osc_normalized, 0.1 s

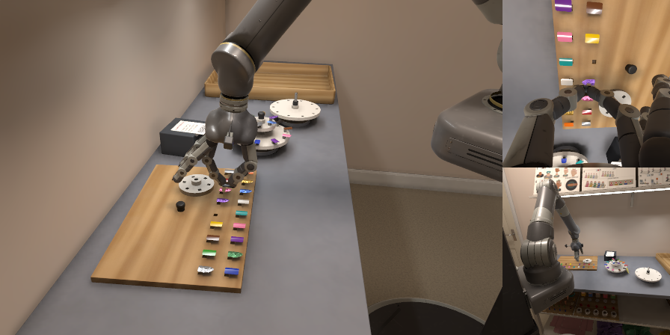R 501 385 98, 7 6 -100, 73 68 9, 3, tips 0 -15 176, 30 110 169, 0 11 178, -30 110 169. Base. Camera -113 880 580, 63 -59 -50, -67 -74 2

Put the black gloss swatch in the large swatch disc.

[0.060, -0.161, 0.029, 0.000, 0.000, 0.000, 0.99, 0.000, 0.000, 0.000, 0.000, 0.000, 0.000, 0.000, 0.000, 0.000, 0.000, 0.000, 0.000, 0.000, 0.000, 0.000]
